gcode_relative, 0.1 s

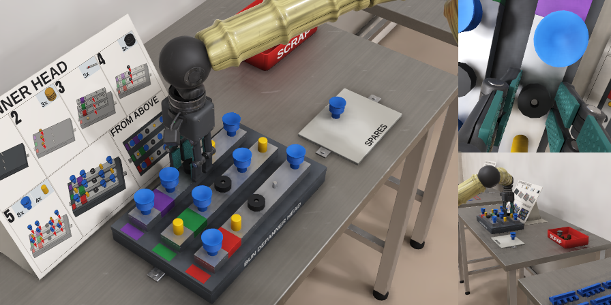R 759 -193 933, 0 0 -100, 96 -27 0, 38. Base. Camera 343 642 1871, 27 -66 -70, -93 -38 0

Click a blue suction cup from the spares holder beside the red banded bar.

G91 G1 X-0.2 Y0.5 Z2.0
